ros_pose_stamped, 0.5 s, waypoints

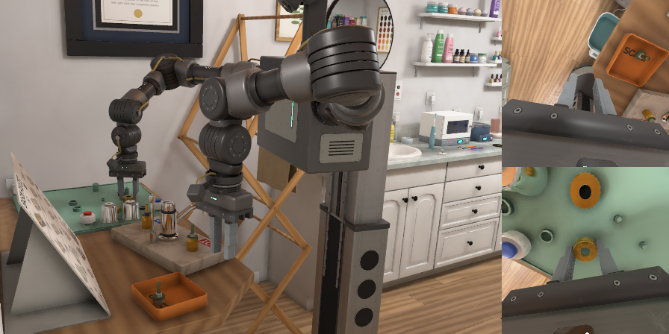R 494 -401 36, -1 0 -100, 90 -44 0, 36. L 402 375 164, 0 0 -100, 43 -90 0, 28. Base. Camera 663 1221 550, -34 -91 -24, -94 34 3
right_pose: {position: {x: 0.4945, y: -0.4012, z: 0.0362}, orientation: {x: -0.849, y: -0.529, z: 0.002, w: 0.001}}
right_gripper: {position: 0.0357}
left_pose: {position: {x: 0.4023, y: 0.3750, z: 0.1645}, orientation: {x: -0.976, y: -0.219, z: 0.000, w: 0.000}}
left_gripper: {position: 0.0279}
base: {forward: 0.0000, left: 0.0000, turn_left: 0.000}

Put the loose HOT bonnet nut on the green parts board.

right_pose: {position: {x: 0.4942, y: -0.4001, z: 0.0219}, orientation: {x: -0.887, y: -0.463, z: 0.002, w: 0.001}}
right_gripper: {position: 0.0262}
left_pose: {position: {x: 0.4021, y: 0.3752, z: 0.1644}, orientation: {x: -0.976, y: -0.219, z: 0.000, w: -0.001}}
